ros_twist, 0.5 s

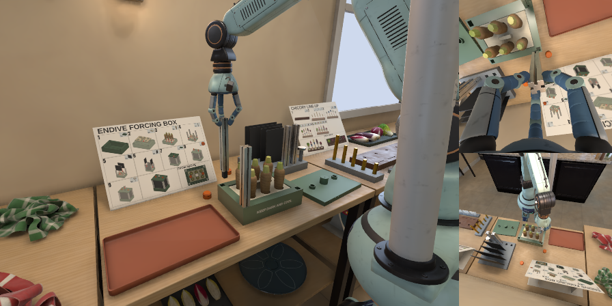R 450 207 299, 0 -1 -100, 74 67 -1, 23, tips 0 -19 146, 18 10 146, -16 10 146. Base. Camera -180 585 449, 80 -50 -34, -54 -84 0

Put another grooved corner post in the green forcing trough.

twist: {linear: {x: -0.004, y: 0.015, z: -0.026}, angular: {x: 0.00, y: 0.01, z: -0.02}}
gripper: {position: 0.008}
thumb: {thumb_x: 0.000, thumb_y: 0.000, thumb_z: 0.000}
index: {index_x: 0.000, index_y: 0.000, index_z: 0.000}
middle: {middle_x: 0.000, middle_y: 0.000, middle_z: 0.000}
cmd_vel: {linear: {x: 0.000, y: 0.000}, angular: {z: 0.000}}
